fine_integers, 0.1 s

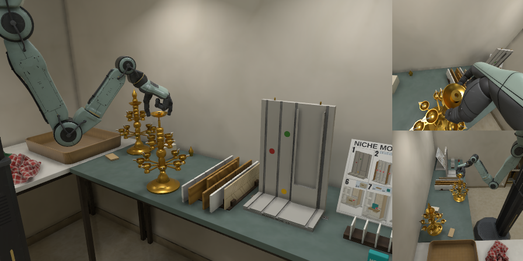R 542 -191 1165, 17 18 -97, 71 -70 -1, 48, tips 20 10 149, 19 100 150, 8 54 76, -13 52 68. Base. Camera -430 -1142 1484, 76 58 -29, 60 -80 -3
54154,-19129,116543,-27855,-11687,-3439,4812,2043,958,14879,1948,9970,14956,794,5391,7584,-1331,5176,6768,0,0,0

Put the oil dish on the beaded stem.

54161,-19141,116033,-27881,-11703,-3447,3305,2155,2248,14865,2047,8838,14897,797,5394,7576,-1329,5117,6787,9,0,1
